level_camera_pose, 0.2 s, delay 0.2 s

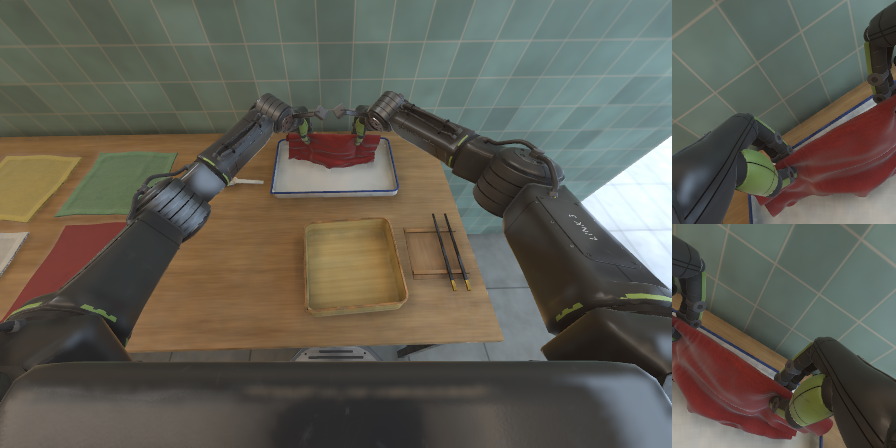R 64 492 630, -15 98 17, -5 -17 98, 1, tips 15 30 124, 24 46 124, 6 46 125, -10 42 57, -21 41 52. L -89 496 632, 15 97 17, -5 18 -98, 0, tips 16 -37 125, 24 -51 125, 7 -50 127, -10 -43 57, -22 -41 52. Base. Head 0 57. Camera 586, 0 84 54, 100 0 0
R516623407485598517495483598001t500500500i500500500m500500500r500500500l500500500 L478624408515597517495518402000t500500500i500500500m500500500r500500500l500500500 B500500500 E500500

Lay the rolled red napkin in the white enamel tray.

R516626408485597517496482598000t500507499i498497499m500497498l500500501 L478628408t500491498i499504498m499507496
